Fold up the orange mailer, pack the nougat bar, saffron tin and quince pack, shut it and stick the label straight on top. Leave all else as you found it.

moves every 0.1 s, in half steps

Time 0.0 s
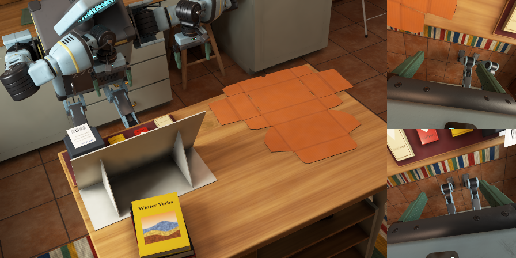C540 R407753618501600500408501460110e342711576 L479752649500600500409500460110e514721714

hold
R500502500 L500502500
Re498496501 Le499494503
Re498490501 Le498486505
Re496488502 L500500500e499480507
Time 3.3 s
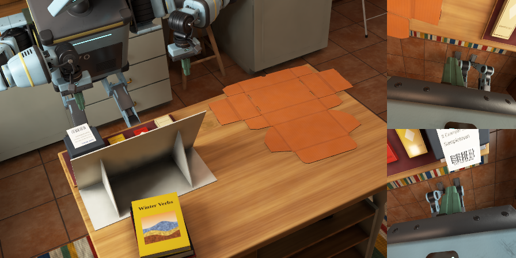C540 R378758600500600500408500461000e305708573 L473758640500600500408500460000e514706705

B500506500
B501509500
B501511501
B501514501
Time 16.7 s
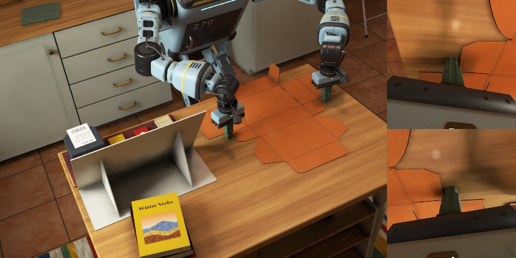C540 R508791583500600500416500446000e441725620 L603792627500600500404500471000e617721700

R520502504497498499500 L486502493497500499500
R512498503488500493500 L491498495487500495500
R507494501476500487500 L495494498475500490500
R507492501470500483500 L496492497469500486500
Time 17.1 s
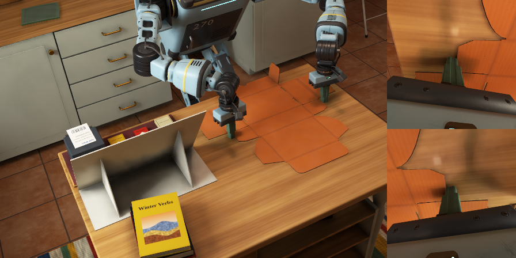C540 R510791583504599490416498446000e438724620 L602792626505599491405502470000e620720703

R505492502468500484500 L496492495466500485500
R505492502467500482500 L496492495465500486500
R505492502472502482500 L495492498468496489500e522492532
R506490504485514483500e475494503 L493490499478484500500
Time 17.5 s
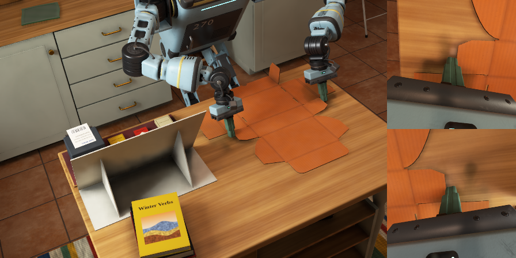C540 R511789583514593467415495448000e429725621 L602791626516593468405505468000e625719710

R507486506498526486500e494496501 L492486497488474508500
R512476506504524489500e502492499 L488478494494476512500
R518470509508516494500 L483468492500484509500
R527460514516508501500 L473460489511492510500
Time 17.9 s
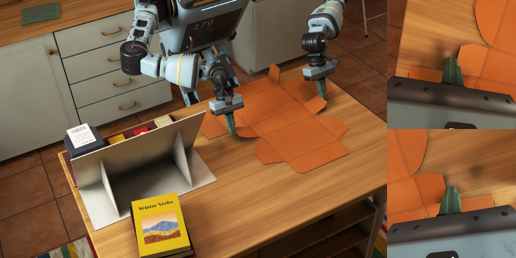C540 R512785584515593466407501463000e429723621 L600786625517593466412499453000e625718710

R536458520524502509500 L462458485522498514500
R546464522530498512500 L453464480530504517500
R550474525533494513500 L448474478533508518500
R553484528532490511500 L444484476528510518500
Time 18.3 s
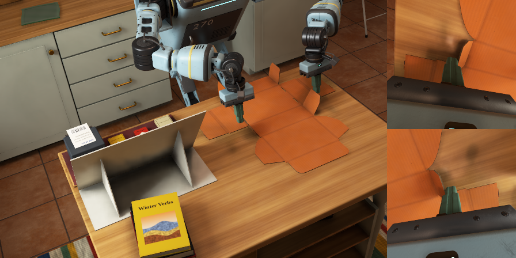C540 R520776588507599485407501462000e442719620 L592778622507599486412500453000e617714700

R555486527530490508500 L444488476524510517500
R556496529524492495500 L444496476512508521500
R555510527516496483500 L445508473499504525500e478516482
R551524524513500476500 L449524476491500527500e494524496
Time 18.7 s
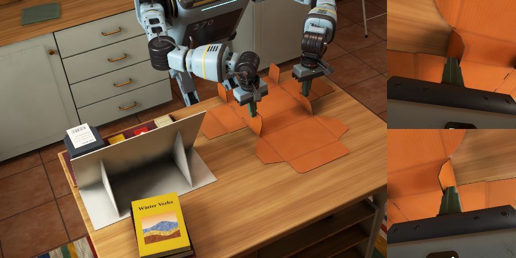C540 R532776594509599504410510458000e455721621 L580777616491599496410490458000e608717692

R546534522514500473500 L455534479486500527500
R535544517512500474500 L465544483488500526500
R525546510509500478500 L476546487489500523500
R513540505507500486500 L488540493492500515500
